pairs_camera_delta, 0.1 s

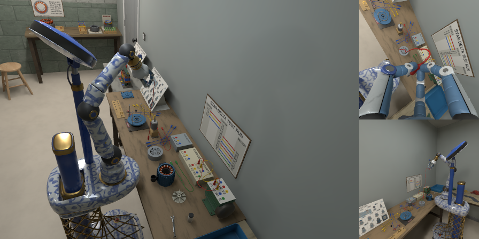R -175 -203 1301, 27 44 85, 86 29 -42, 4, tips 0 -13 144, 6 7 142, -5 7 142. Base. Camera 1302, 11 -80 -59

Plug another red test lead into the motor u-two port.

position x=+22 y=+20 z=-44 rotation rx=-2.6 ry=+7.5 rz=+6.2 grip=+3 thumb thumb_x=+0 thumb_y=+19 thumb_z=-12 index index_x=-18 index_y=-14 index_z=-16 middle middle_x=+18 middle_y=-14 middle_z=-15 | base forward=+0 left=+0 turn_left=+0.0
